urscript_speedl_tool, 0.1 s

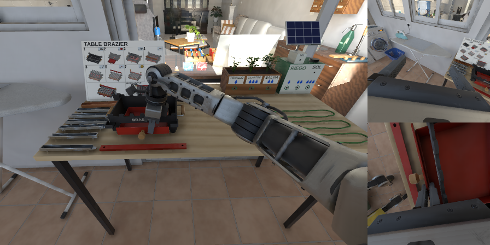R -121 371 448, -24 97 0, -3 -1 100, 7. L -511 -48 18, -53 29 80, 85 18 50, 110. Base. Head -23 37. Camera 418, 0 61 80, 100 0 0

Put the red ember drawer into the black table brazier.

speedl(in_tool([-0.001, 0.000, 0.014, 0.08, -0.04, 0.01]), a=5) # right
rq_move(205) # right
speedl(in_tool([0.000, 0.000, 0.000, 0.00, 0.00, 0.00]), a=5) # left
rq_move(0) # left
set_base([0.000, 0.000, 0.00])
set_head([0.00, 0.00])
